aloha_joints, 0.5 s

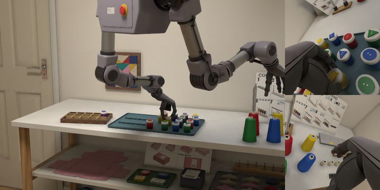R joints 18 -1 95 0 -76 0, 575 -268 262, 0 0 -100, 100 0 0, 96, tips 15 -12 123, 26 105 124, 5 106 125, -16 106 122, -40 102 103. L joints -6 6 89 17 -47 -19, 430 282 58, 0 0 -100, -97 24 0, 31, tips 15 -23 125, 22 -69 126, 5 -68 126, -11 -40 62, -27 -38 57. Torso joints 738. Base. Camera -960 -1298 610, 60 78 -20, 79 -61 0
[-0.112, 0.097, 1.548, 0.296, -0.815, -0.333, 0.32, 0.015, -0.023, 0.125, 0.022, -0.069, 0.126, 0.005, -0.068, 0.126, -0.011, -0.040, 0.062, -0.027, -0.038, 0.057, 0.315, -0.009, 1.662, -0.009, -1.332, -0.001, 1.00, 0.015, -0.012, 0.123, 0.026, 0.105, 0.124, 0.005, 0.106, 0.125, -0.016, 0.106, 0.122, -0.040, 0.102, 0.103, 0.738, 0.000, 0.000, 0.000]

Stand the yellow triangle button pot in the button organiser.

[-0.203, 0.122, 1.798, 0.155, -0.947, -0.064, 0.16, 0.016, -0.035, 0.122, 0.021, -0.061, 0.124, 0.005, -0.064, 0.124, -0.011, -0.041, 0.057, -0.027, -0.039, 0.054, 0.315, -0.009, 1.662, -0.009, -1.332, -0.001, 1.00, 0.015, -0.012, 0.123, 0.026, 0.105, 0.124, 0.005, 0.106, 0.125, -0.016, 0.106, 0.122, -0.040, 0.102, 0.103, 0.738, 0.000, 0.000, 0.000]
